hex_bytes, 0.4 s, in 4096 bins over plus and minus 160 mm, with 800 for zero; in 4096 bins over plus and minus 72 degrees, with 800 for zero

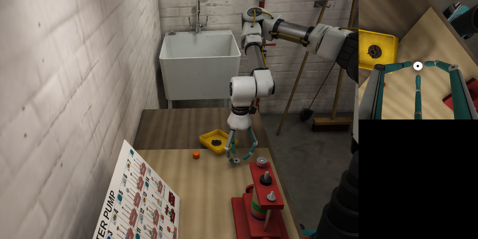R 184 736 833, 1 100 0, 22 0 -97, 43, tips 0 -28 199, 24 14 200, -24 14 200. Camera 788, -3 56 83, 100 5 0

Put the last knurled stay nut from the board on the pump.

8048058EA800800800DA88008528007B27D380083C7EB7FF
